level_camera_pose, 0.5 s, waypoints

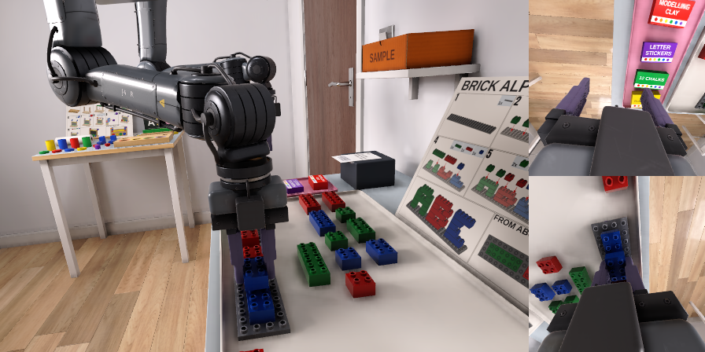R -32 246 398, 0 100 0, -99 0 -12, 30. L -6 182 961, 0 100 0, 0 0 -100, 94. Base. Camera 1062, -2 28 96, 100 7 0
R492562349500600500401500488030 L498545490500600500500500400094 B500500500

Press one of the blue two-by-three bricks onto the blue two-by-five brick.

R492563350500600500401500488016
